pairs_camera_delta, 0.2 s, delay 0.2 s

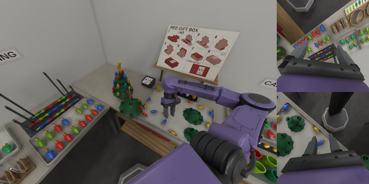R 200 149 599, 8 96 27, -93 17 -32, 40. L -553 121 280, 1 70 72, -96 20 -19, 94. Base. Head -28 46. Camera 710, 0 -69 -72

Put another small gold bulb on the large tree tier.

R: position x=+47 y=+64 z=+2 rotation rx=-5.4 ry=-12.6 rz=-29.9 grip=+1 | L: position x=+0 y=+0 z=+0 | head pan=+0.0 tilt=-0.1
